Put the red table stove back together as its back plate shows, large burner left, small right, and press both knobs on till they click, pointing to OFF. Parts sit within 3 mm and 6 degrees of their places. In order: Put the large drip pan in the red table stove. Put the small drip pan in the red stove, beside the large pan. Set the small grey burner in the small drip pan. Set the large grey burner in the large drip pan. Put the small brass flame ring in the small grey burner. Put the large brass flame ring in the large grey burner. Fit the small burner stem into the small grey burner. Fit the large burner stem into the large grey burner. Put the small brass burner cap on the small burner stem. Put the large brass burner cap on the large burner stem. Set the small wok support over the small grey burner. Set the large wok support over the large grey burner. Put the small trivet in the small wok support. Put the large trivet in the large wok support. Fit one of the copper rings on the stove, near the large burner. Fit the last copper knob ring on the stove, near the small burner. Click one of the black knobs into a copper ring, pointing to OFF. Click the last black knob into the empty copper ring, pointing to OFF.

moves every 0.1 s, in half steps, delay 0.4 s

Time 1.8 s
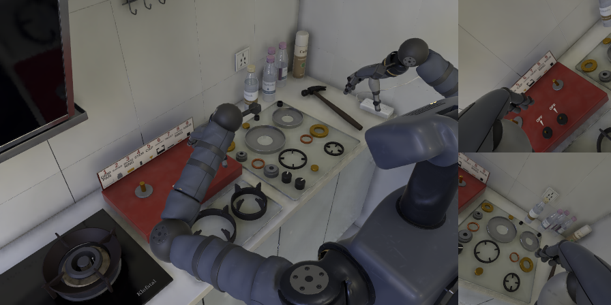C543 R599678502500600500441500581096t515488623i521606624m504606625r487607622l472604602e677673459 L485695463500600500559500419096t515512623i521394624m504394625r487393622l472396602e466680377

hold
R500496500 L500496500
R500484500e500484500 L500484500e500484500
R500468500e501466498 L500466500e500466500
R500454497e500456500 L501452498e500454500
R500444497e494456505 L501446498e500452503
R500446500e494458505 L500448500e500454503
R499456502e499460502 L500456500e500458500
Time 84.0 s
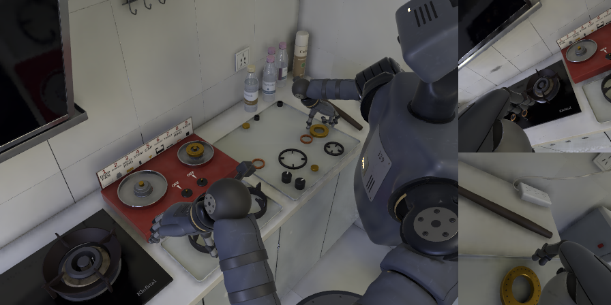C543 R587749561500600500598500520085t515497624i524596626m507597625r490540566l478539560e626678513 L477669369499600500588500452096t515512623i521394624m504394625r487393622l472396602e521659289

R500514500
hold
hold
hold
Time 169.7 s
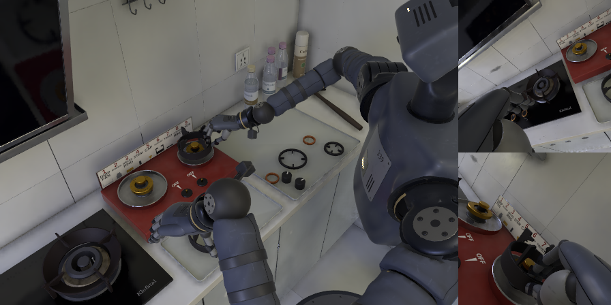C543 R480729512457590502411457514000t515541623i523555626m506556626r490543556l478542551e592662531 L477669369500600500588500452096t515512623i521394624m504394625r487393622l472396602e521659289

R496506499499500492500
R494504501499500494500
R496504502500500497500
R497506500
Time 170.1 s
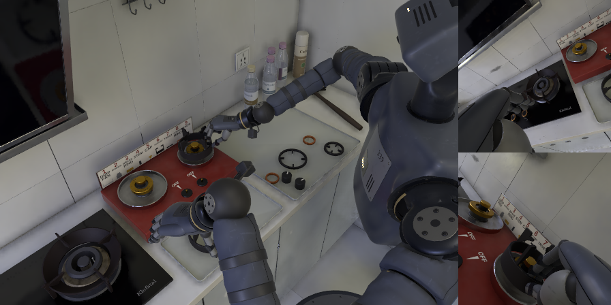C543 R480730512458591500410459514000t515541623i523555626m506556626r490543556l478542551e592662531 L477669369500600500588500452096t515512623i521394624m504394625r487393622l472396602e521659289

R498506499t507541475i494475486
R500506497
R501506498501500506500
R503506500501500508500i493476487m498471477
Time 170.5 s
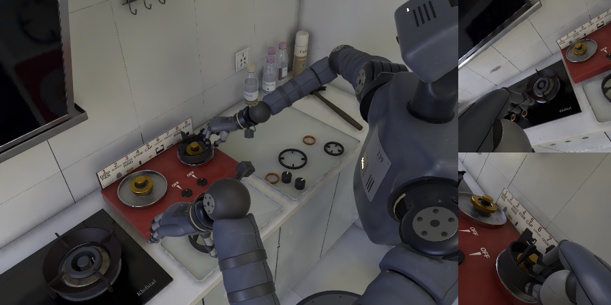C543 R479732513463593500408464514000t515541623i523555626m506556626r490543556l478542551e589661532 L476669369500600500588500452096t515512623i521394624m504394625r487393622l472396602e521659289

R504508498501500508500
R505506496502500511500
R507506498
R506502499501500506500
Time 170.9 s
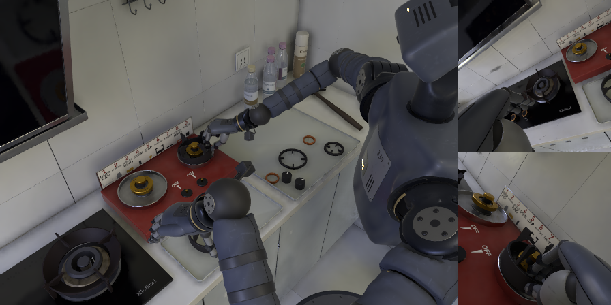C543 R479734513462592500408462514000t515540624i525554626m506556626r490543556l478542551e589663531 L476669369500600500588500452096t515512623i521394624m504394625r487393622l472396602e521659289

hold
hold
R498498499500500500500t504531485i495483492m498478485
R498496499t501509497i499495498m499493496
